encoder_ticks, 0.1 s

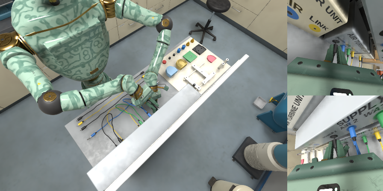R joints 93 4 -103 85 54 -64 -48, 586 109 167, 70 34 -63, 2 -88 -47, 13. L joints 87 38 -121 97 2 -33 -22, 586 131 48, 72 -42 -55, 1 -79 61, 12. Torso joints 367. Base. Camera 718 -127 855, -29 31 -91, 67 75 4
3108,2092,871,3010,2663,1325,1507,13,3036,2484,672,3148,2068,1678,1802,12,367,0,0,2048

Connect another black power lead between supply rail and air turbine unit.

3105,2084,872,2967,2669,1364,1467,0,3041,2467,668,3104,2068,1721,1793,0,367,0,0,2048
